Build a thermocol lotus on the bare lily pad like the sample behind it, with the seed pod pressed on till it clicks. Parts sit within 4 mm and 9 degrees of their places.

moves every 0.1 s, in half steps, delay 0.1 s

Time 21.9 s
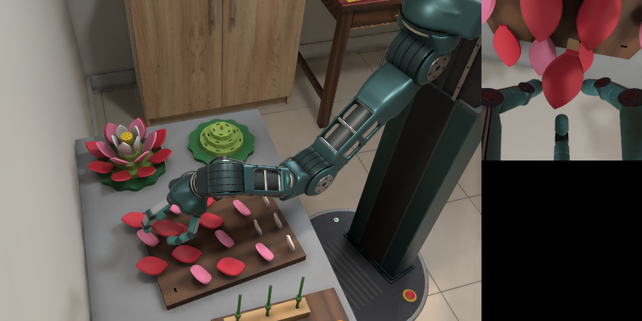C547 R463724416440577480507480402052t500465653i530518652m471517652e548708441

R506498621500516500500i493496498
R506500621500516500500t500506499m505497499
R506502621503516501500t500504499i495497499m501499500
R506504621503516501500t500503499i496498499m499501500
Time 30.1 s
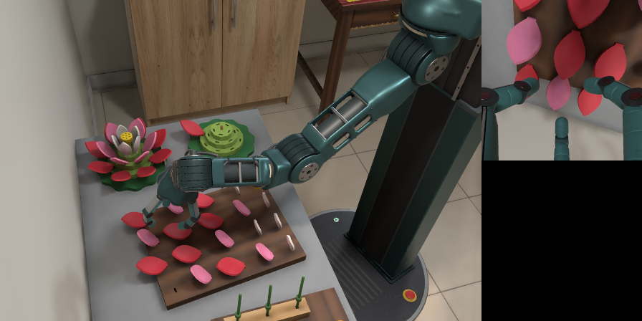C547 R464731420472596495513499401063t500460652i534520652m466520653e537695437

R500502500
hold
hold
R501510502t500498500i502501500m499501500
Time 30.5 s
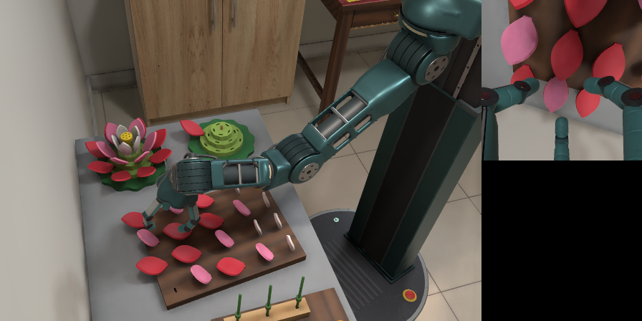C547 R464731420472596495513498401063t500460652i534520652m466520653e538695437

R501522502
R501536502
R503546501
R503548501
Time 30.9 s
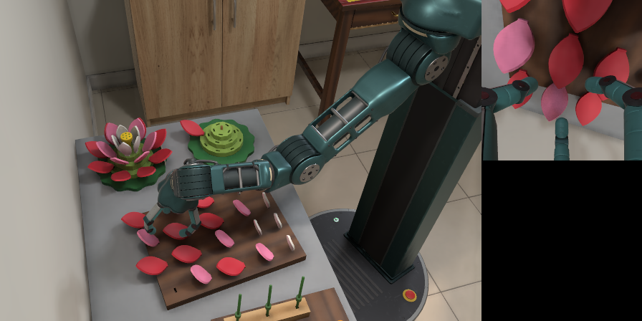C547 R465739421472596495513498401066t500458652i536521652m465520653e539697438

R502540499
R502530499
R503518501
R501508502
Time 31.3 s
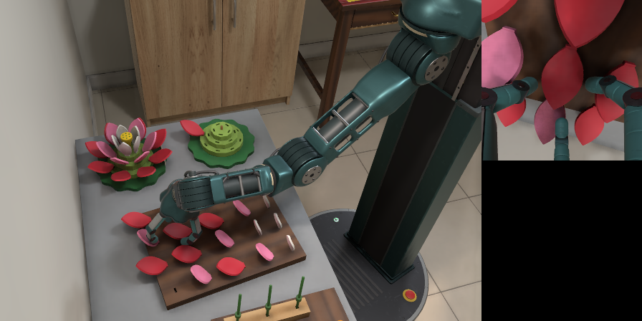C547 R465745421472596495513498401066t500458652i536521652m465520653e540699438

R500502500
hold
hold
Rt500504500i496498500m505497500
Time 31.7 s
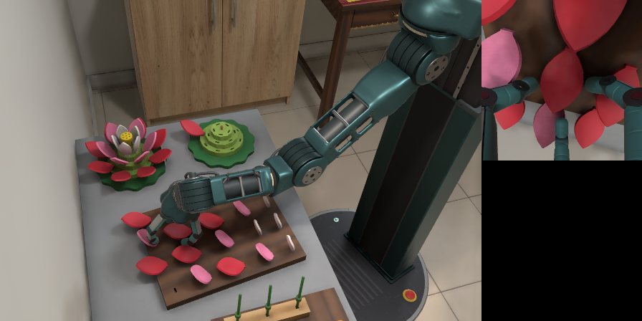C547 R465746421472596495513498401066t500458652i536521652m465520653e540699439

hold
Rt500504500i496498500
Rt500504500i496498500
Rt500502500i497498499m504498499
Rt500505499i493496498m507496498
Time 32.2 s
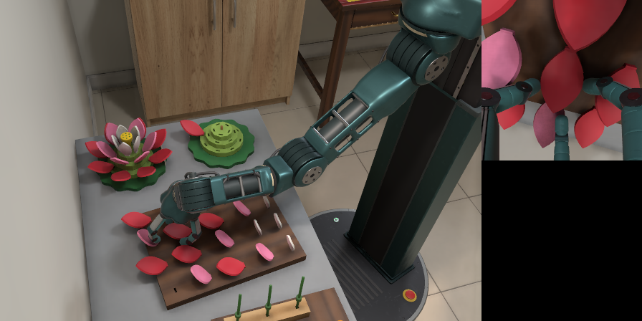C547 R465746421472596495513498401056t500463652i532519652m469518653e540699439

R500498500
R503496501t500506498i493496498m506497498
R503490501t500506499
R503482501i493496499
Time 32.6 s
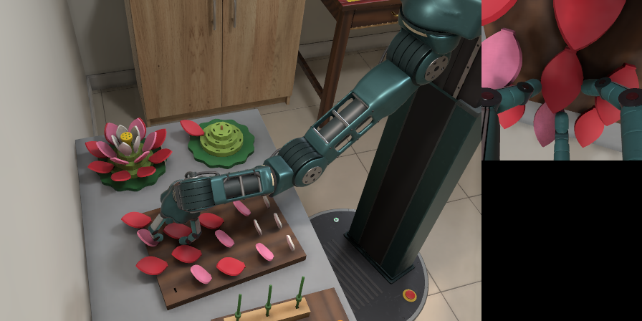C547 R465745421472596495513498401049t500464652i530518652m476514650e540700439

R500472500
R500466500
R500460506
R502456518t500503499i496498499m499501501
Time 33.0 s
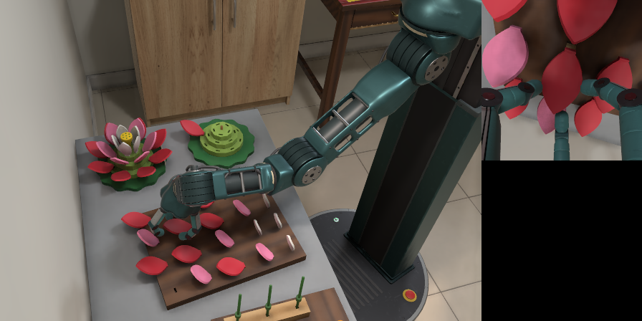C547 R465739421472596495513498401047t500465652i529517652m478513650e540698438

R505454543498498501500t500502499i498499499m497501501
R507458569498494501500t500501500i499499500
R509464592500492500500i499499500m497502501
R511474609500490500500m499501501
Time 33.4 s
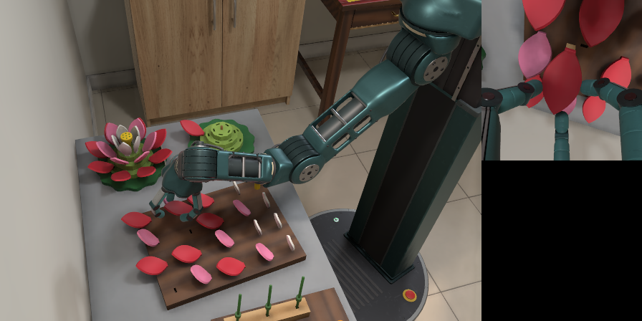C547 R467729432472596493516497401049t500465652i530517652m476514651e540703446

R511482617500490500500t500502499i497498499
R511490617501490502500t500503499m501499500
R510498619501490502500t500502500m501500500
R511504617500490500500i498498500
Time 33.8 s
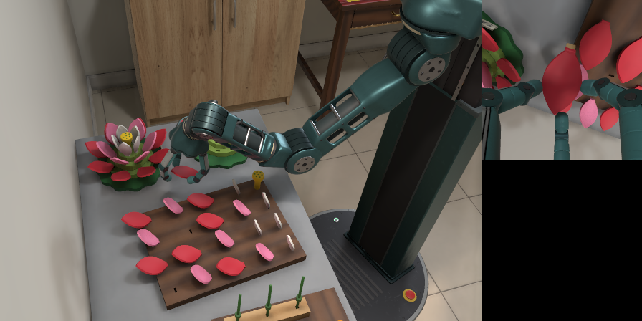C547 R469725458471595490524497403049t500465652i530517652m475515652e542710461

R512510612501492502500i498499500m499500500
R511516604501492502500i499499500
R508522590500492500500
R507526574500494500500
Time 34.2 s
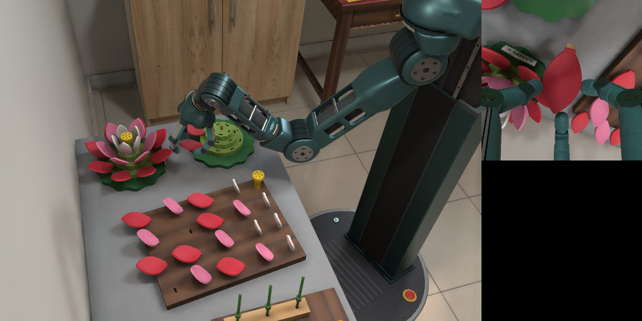C547 R471728482471595488531497405049t500465653i530517653m474515652e545714474

R505530557501496502500
R503532539
R503530520500498500500t500501500
R501522508
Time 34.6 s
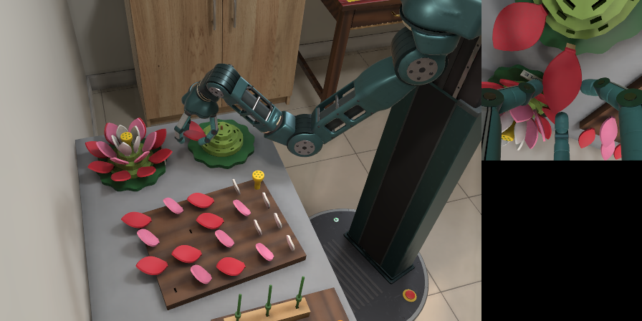C547 R472735493471595487533497406049t500465653i530517653m474515652e549717478

R501514502m499501501
hold
hold
hold
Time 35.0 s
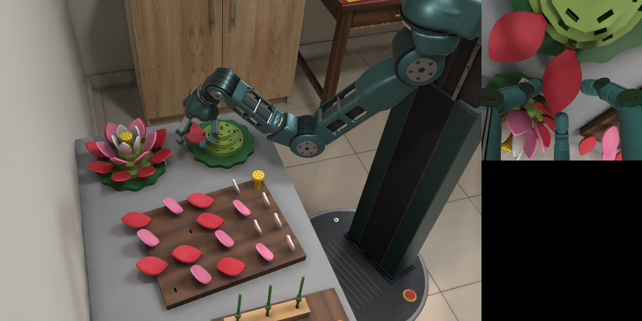C547 R473737494471595487534497406050t500465653i530517653m473516653e550718478

R500504500498500501500
R500508500
R501510502
R500508500
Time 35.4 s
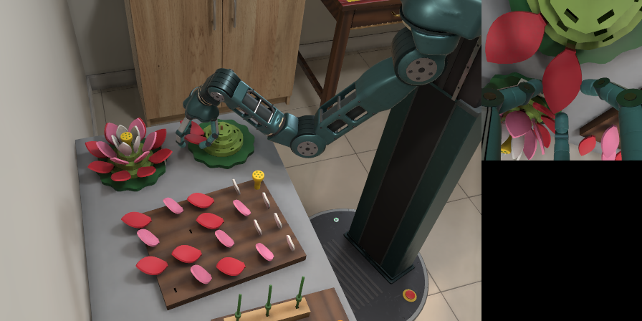C547 R473739494471595486534496406051t500465653i530517653m473516653e551718479

R500506500
R502504499
R500504500
hold
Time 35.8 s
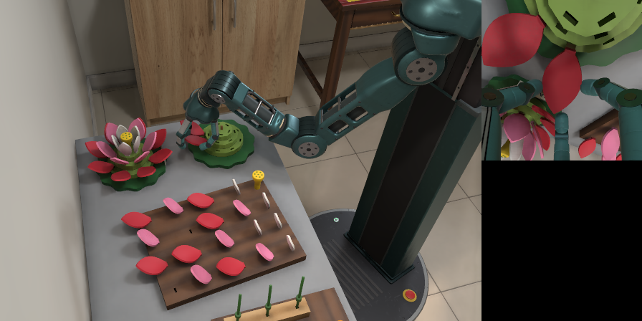C547 R473740494471595486534497406051t500465653i530517653m473516653e551719478

R499502503i499499500
hold
R500502500
R502504499
